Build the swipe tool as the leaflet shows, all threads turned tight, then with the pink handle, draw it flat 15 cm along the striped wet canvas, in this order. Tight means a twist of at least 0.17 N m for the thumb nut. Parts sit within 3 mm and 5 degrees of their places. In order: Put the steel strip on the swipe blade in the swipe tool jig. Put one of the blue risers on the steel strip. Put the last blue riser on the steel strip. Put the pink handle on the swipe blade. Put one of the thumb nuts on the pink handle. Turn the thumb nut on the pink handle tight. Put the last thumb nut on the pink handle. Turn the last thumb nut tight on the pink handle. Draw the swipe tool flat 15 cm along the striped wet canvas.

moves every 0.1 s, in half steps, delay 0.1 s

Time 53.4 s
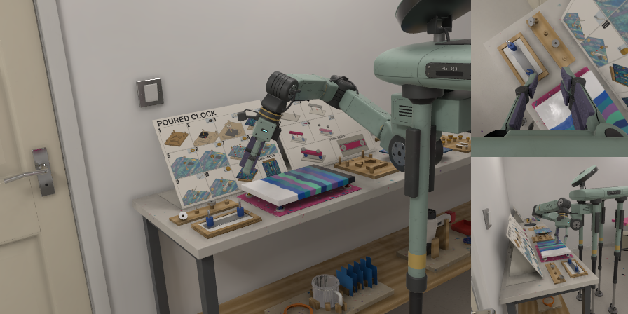C516 R503600585455589503508501600042e582565652

R576482576502516493500
R580488580503516492500
R582494578505514492500
R582498578505512492500
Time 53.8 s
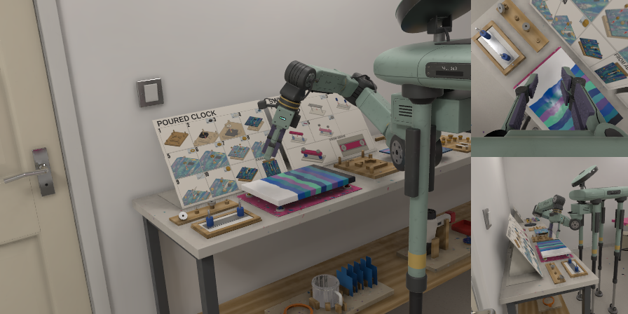C516 R520597601459591510520498598042e600566659

R580500579505512490500e586526518
R580502580505510490500e584530512
R579502577505510490500e600512502
R582500578505512492500e615496488
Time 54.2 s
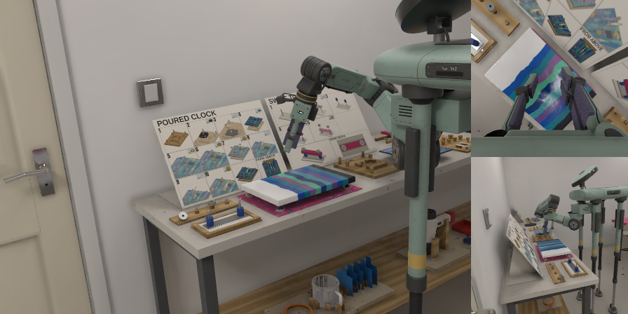C516 R537597618465592516527494596042e620571663

R582500580505512492500e622490477
R582502578505510490500e613494469
R582502580505512490500e604504469
R582500578505512492500e602498458
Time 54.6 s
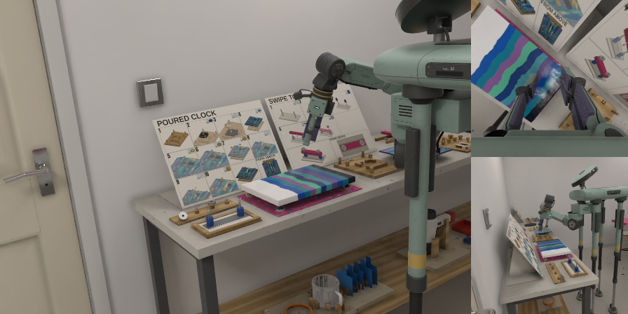C516 R555597635473594521535489593042e645570659

R580500579505510492500e595496452
R579500577505510492500e590490444
R580500579506512493500e580498446
R582500578508512493500e567508453
